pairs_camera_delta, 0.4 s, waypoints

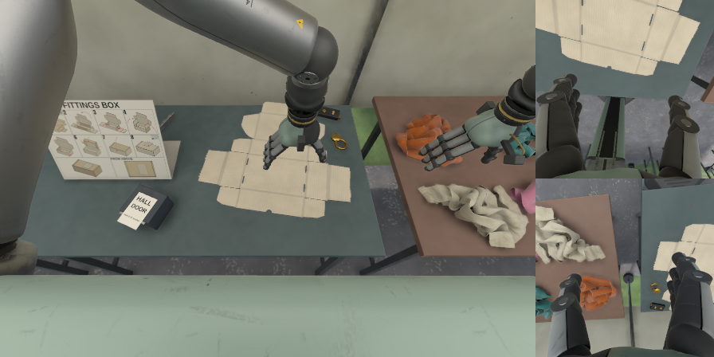R 471 -50 590, 0 50 87, -100 0 0, 126, tips 0 -75 145, 23 74 147, 0 74 147, -23 74 147. L 70 -54 626, 0 50 87, 100 0 0, 126, tips 0 76 145, 23 -74 147, 0 -74 147, -23 -74 147. Base. Head 0 60. Camera 1612, 0 -50 -87

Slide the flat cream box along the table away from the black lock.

R: position x=+58 y=+42 z=+13 rotation rx=+4.1 ry=+3.5 rz=+20.8 | L: position x=-27 y=-13 z=+51 rotation rx=-4.1 ry=-13.4 rz=-23.0 | base forward=+0 left=+0 turn_left=+0.0
